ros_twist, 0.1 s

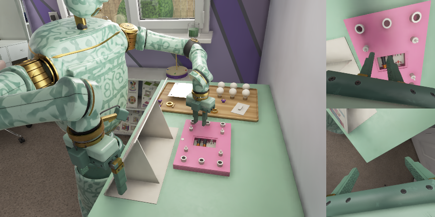R 509 -369 282, 0 1 -100, 100 3 0, 110. L 497 171 90, 1 -1 -100, 100 -8 1, 30. Base. Camera 854 -590 700, -49 68 -54, 84 55 -7

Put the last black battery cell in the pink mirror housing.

right_twist: {linear: {x: 0.000, y: 0.000, z: 0.000}, angular: {x: 0.00, y: 0.00, z: 0.00}}
right_gripper: {position: 0.110}
left_twist: {linear: {x: -0.078, y: 0.215, z: 0.007}, angular: {x: -0.02, y: -0.01, z: -1.86}}
left_gripper: {position: 0.036}
cmd_vel: {linear: {x: 0.000, y: 0.000}, angular: {z: 0.00}}
